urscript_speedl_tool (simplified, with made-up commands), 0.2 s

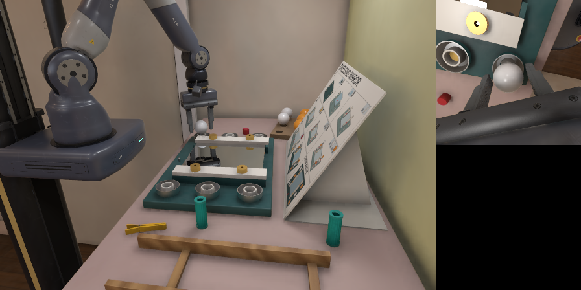R -71 307 929, 1 100 0, -95 1 -32, 57. Base. Camera 375, -2 37 93, 100 5 0

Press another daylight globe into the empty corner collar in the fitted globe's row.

speedl(in_tool([0.000, -0.002, -0.098, 0.00, 0.00, 0.00]), a=5)
rq_move(122)
set_base([0.000, 0.000, 0.00])
